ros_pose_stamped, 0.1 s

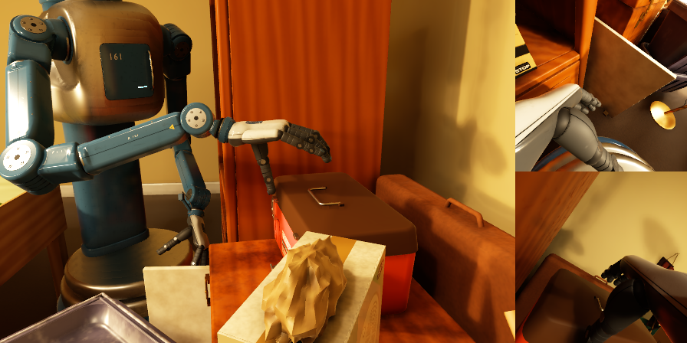R 846 86 800, 43 35 -83, 65 52 56, 136, tips 21 -16 175, 30 149 177, 6 149 178, -18 150 173, -40 147 146. L 316 27 354, -18 -73 -66, -89 -16 42, 136, tips 22 15 175, 30 -149 177, 6 -149 178, -18 -150 173, -40 -147 146. Camera 1435 -629 1071, -69 67 -28, 70 71 -3
right_pose: {position: {x: 0.8455, y: 0.0864, z: 0.8001}, orientation: {x: 0.413, y: 0.863, z: 0.262, w: 0.124}}
right_gripper: {position: 0.1363}
right_thumb: {thumb_x: 0.0213, thumb_y: -0.0159, thumb_z: 0.1751}
right_index: {index_x: 0.0299, index_y: 0.1486, index_z: 0.1769}
right_middle: {middle_x: 0.0056, middle_y: 0.1492, middle_z: 0.1779}
right_ring: {ring_x: -0.0178, ring_y: 0.1498, ring_z: 0.1727}
right_little: {little_x: -0.0399, little_y: 0.1471, little_z: 0.1458}
left_pose: {position: {x: 0.3160, y: 0.0266, z: 0.3541}, orientation: {x: 0.746, y: -0.524, z: 0.147, w: 0.384}}
left_gripper: {position: 0.1363}
left_thumb: {thumb_x: 0.0215, thumb_y: 0.0155, thumb_z: 0.1753}
left_index: {index_x: 0.0299, index_y: -0.1487, index_z: 0.1769}
left_middle: {middle_x: 0.0057, middle_y: -0.1492, middle_z: 0.1779}
left_ring: {ring_x: -0.0178, ring_y: -0.1500, ring_z: 0.1726}
left_little: {little_x: -0.0399, little_y: -0.1472, little_z: 0.1457}

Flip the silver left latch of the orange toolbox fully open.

right_pose: {position: {x: 0.8457, y: 0.0886, z: 0.7998}, orientation: {x: 0.413, y: 0.863, z: 0.262, w: 0.124}}
right_thumb: {thumb_x: 0.0212, thumb_y: -0.0157, thumb_z: 0.1746}
right_index: {index_x: 0.0299, index_y: 0.1484, index_z: 0.1770}
right_middle: {middle_x: 0.0056, middle_y: 0.1491, middle_z: 0.1780}
right_ring: {ring_x: -0.0178, ring_y: 0.1497, ring_z: 0.1727}
right_little: {little_x: -0.0399, little_y: 0.1470, little_z: 0.1459}
left_pose: {position: {x: 0.3161, y: 0.0264, z: 0.3541}, orientation: {x: 0.746, y: -0.524, z: 0.147, w: 0.384}}
